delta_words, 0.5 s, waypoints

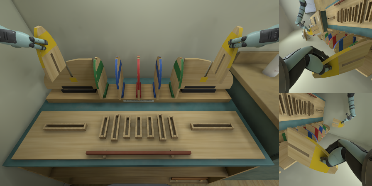R 347 209 430, -3 57 82, -100 3 -6, 6, tips 13 33 103, 15 52 105, 4 50 106. L -355 209 428, 3 57 82, -100 -3 7, 6, tips 12 -29 104, 22 -47 105, 4 -48 105. Base. Head 0 42. Camera 649, 0 73 68, 100 0 0

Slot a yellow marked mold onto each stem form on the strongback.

R right 48 down 9 away 132 tipaway 0 close 6t499523488i501486495m500489495 L left 48 down 9 away 131 tipaway 0 close 6t504472487i496514494m500511495 B500500500
